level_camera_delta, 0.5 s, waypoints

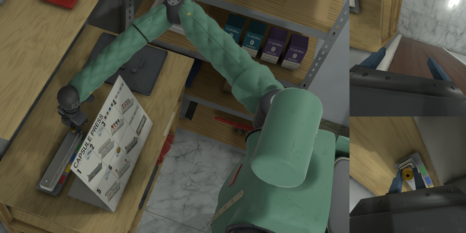R -245 1555 925, 0 100 0, 80 0 -59, 28. L -487 1426 486, 0 100 0, -27 0 -96, 110. Base. Camera 1635, 8 84 54, 100 -10 0

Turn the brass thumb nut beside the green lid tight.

R501500499500498500515 L500500500 B500500500
